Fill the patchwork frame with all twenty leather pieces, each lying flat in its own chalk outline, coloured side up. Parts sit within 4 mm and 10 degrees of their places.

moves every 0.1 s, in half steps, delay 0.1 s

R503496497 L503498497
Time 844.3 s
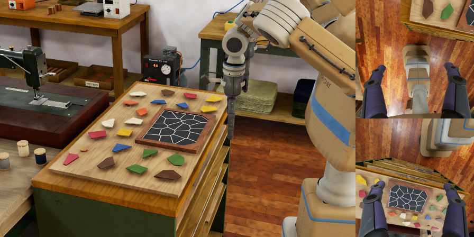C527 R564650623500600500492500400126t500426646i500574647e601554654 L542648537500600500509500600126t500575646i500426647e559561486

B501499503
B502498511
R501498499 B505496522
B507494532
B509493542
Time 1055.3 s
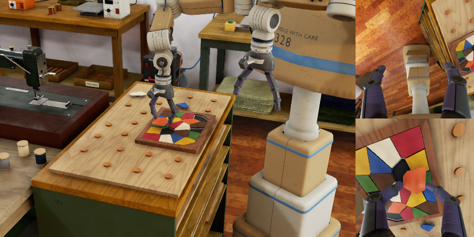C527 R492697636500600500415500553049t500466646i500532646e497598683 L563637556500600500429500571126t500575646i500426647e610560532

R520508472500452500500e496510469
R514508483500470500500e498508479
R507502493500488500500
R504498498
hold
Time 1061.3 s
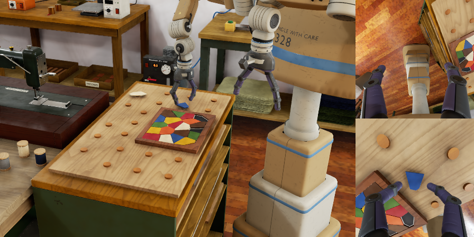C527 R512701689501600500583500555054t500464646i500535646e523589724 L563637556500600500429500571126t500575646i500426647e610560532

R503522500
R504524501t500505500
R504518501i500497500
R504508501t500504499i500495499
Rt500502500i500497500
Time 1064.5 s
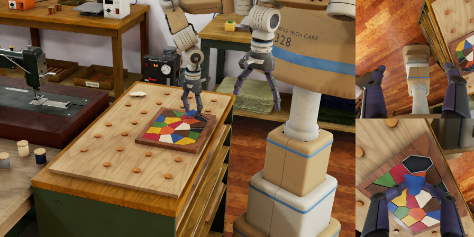C527 R520697649500600500551500414032t500475646i500524647e500600693 L563637556500600500429500571126t500575646i500426647e610560532

R519500424500592500500
R516504436500578500500
R513508457500554500500e496510449
R509508476499532501500e498504470
R505504489499516501500
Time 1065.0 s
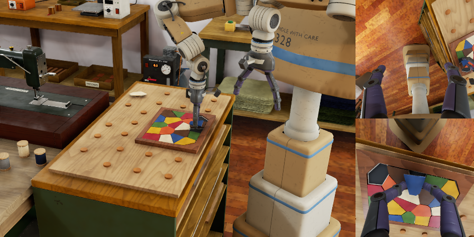C527 R523698633500600501486501401032t500475646i500524647e496605672 L563637556500600500429500571126t500575646i500426647e610560532

hold
hold
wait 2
R503502500500502500500
R503508500
R503510500
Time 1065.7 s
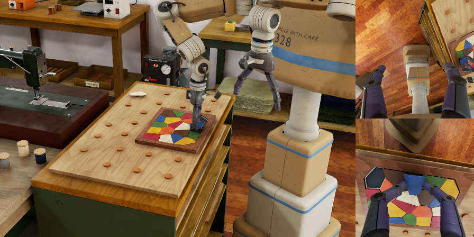C527 R523700632500600500480500402032t500475646i500524647e496606670 L563637556500600500429500571126t500575646i500426647e610560532

R503508500
hold
hold
hold
Rt500501500i500499500
Rt500501500i500499500
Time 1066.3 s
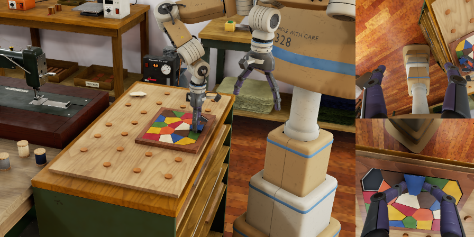C527 R523702632500600500480500402032t500475646i500524647e496607670 L563637556500600500429500571126t500575646i500426647e610560532

Rt500498500i500502500
Rt500495500i500504500
Rt500492500i500508500
Rt500494500
hold
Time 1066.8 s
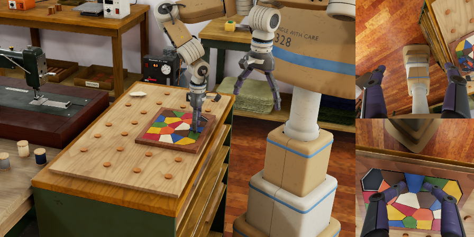C527 R523702632500600500480500402044t500469646i500529647e496607670 L563637556500600500429500571126t500575646i500426647e610560532

Ri500502500
R503494500
R503492500
R496486510
R485476525500498500500
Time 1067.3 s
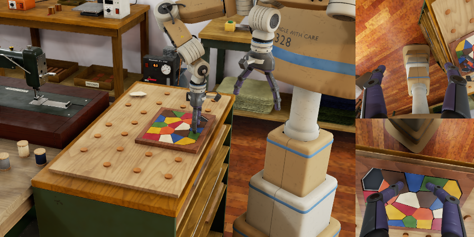C527 R523701632500600500480500402048t500467646i500532647e496606670 L563637556500600500429500571126t500575646i500426647e610560532

R470474546500494500500
R456482571500492500500
R442488588500490500500
R437494594500490500500
R435498595499490501500
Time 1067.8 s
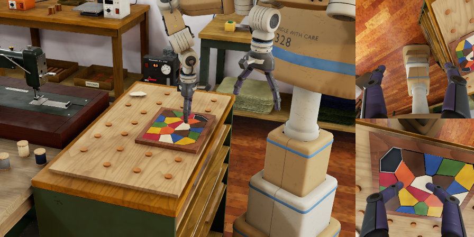C527 R511697649501600500487500401048t500467646i500532647e501599696 L563637556500600500429500571126t500575646i500426647e610560532

R434498597499488501500
R435496598501488501500
R437496597501488501500
R435498598501488501500
R434498597499490501500
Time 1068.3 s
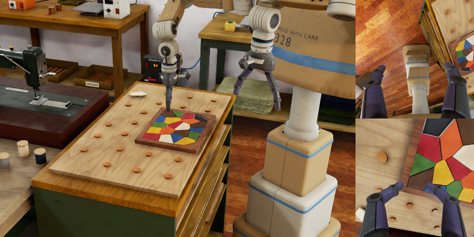C527 R495697672501600500496500400048t500467646i500532647e511594712 L563637556500600500429500571126t500575646i500426647e610560532

R434498597499490501500
R435496598501488501500
R435498595501488501500
R434504597501488501500
R439508591501490501500
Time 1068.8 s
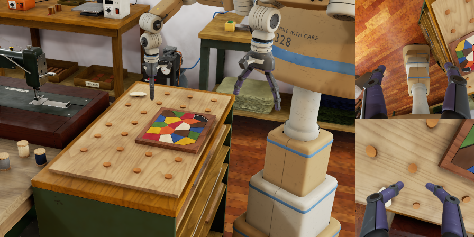C527 R474697701501600499506499400048t500467646i500532647e513593716 L563637556500600500429500571126t500575646i500426647e610560532

R446510584501492501500
R460508564503494503500
R473506540502496504500
R488504522
R497500509501498501500
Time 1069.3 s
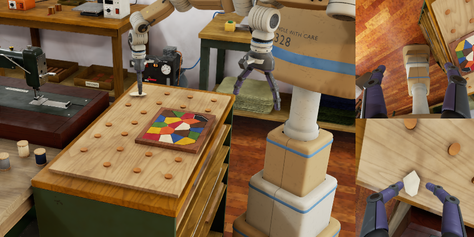C527 R462700718500600499513499401048t500467646i500532647e508598709 L563637556500600500429500571126t500575646i500426647e610560532

hold
hold
hold
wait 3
R507496498
hold
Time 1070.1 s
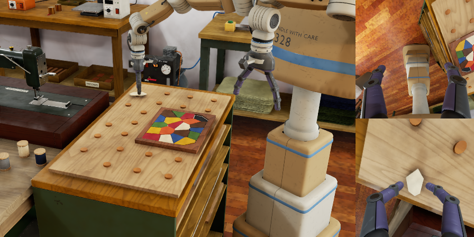C527 R462701718500600499513499401048t500467646i500532647e508598708 L563637556500600500429500571126t500575646i500426647e610560532

hold
hold
R504508498
R504520498
R506522500
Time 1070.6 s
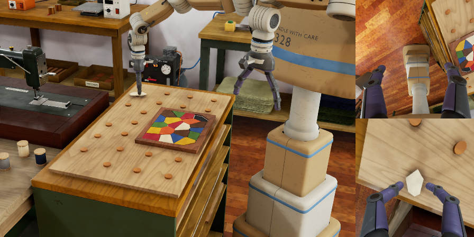C527 R462703718500600499513499401048t500467646i500532647e508600707 L563637556500600500429500571126t500575646i500426647e610560532

R506516500
R506506500
hold
hold
hold
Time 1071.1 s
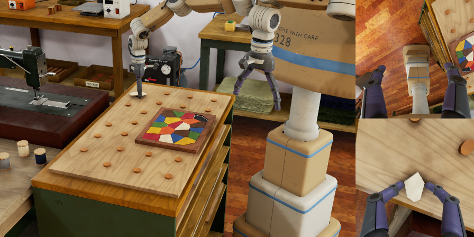C527 R463706718500600499513499401048t500467646i500532647e507601706 L563637556500600500429500571126t500575646i500426647e610560532

Rt500505500i500495500
hold
Rt500505500
Rt500505500i500495500
Rt500505500i500495500
Rt500501499i500498499
Ri500498499
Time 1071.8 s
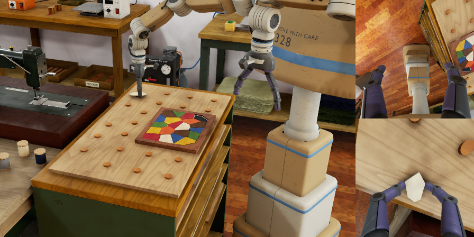C527 R463706718500600499513499401039t500473646i500528647e507601707 L563637556500600500429500571126t500575646i500426647e610560532

hold
Rt500501500
hold
hold
hold
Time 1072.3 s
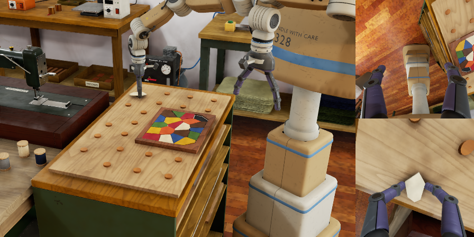C527 R463706718500600499513499401040t500472646i500528646e507601706 L563637556500600500429500571126t500575646i500426647e610560532

hold
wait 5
R503494500
R503490500
R504486498
R504484498
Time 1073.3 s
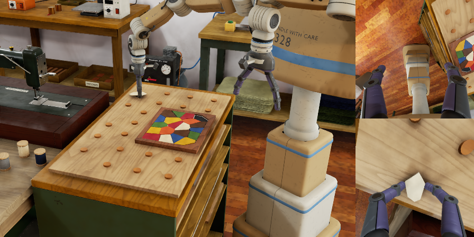C527 R462705718500600499513499401040t500472646i500528646e507601707 L563637556500600500429500571126t500575646i500426647e610560532

R506484500
R508482497500498500500
R521474484500484500500
R536468468500468500500
R562468446500446500500
